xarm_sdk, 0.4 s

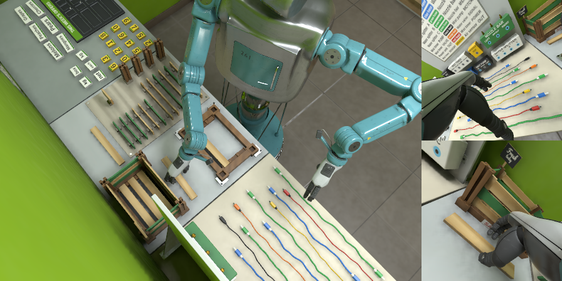R 580 -83 28, 0 0 -100, 92 -38 0, 43, tips 15 18 124, 24 76 125, 6 76 126. L 407 389 219, 0 0 -100, -100 0 0, 96, tips 15 12 123, 21 -106 124, 4 -106 125. Base. Camera 901 242 1476, -33 -18 -92, -49 87 0
right.set_servo_cartesian([579.6, -83.1, 28.1, -179.8, 0.2, 67.4])
right.set_gripper_position(383)
right.move_thumb(14.8, 17.8, 124.4)
right.move_index(23.6, 76.1, 125.5)
right.move_middle(6.3, 76.0, 125.6)
left.set_servo_cartesian([407.2, 389.2, 219.2, 179.9, 0.0, -90.0])
left.set_gripper_position(850)
left.move_thumb(15.2, 12.0, 123.1)
left.move_index(21.2, -105.7, 124.2)
left.move_middle(4.1, -106.2, 125.3)
base.move(0.0, 0.0, 0.0)

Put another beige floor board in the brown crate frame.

right.set_servo_cartesian([581.6, -84.7, 26.4, -179.9, 0.0, 67.4])
right.move_thumb(14.9, 17.7, 124.4)
right.move_index(23.8, 76.3, 125.5)
right.move_middle(6.0, 76.3, 125.6)
left.set_servo_cartesian([407.2, 389.0, 219.4, 179.9, 0.0, -90.0])
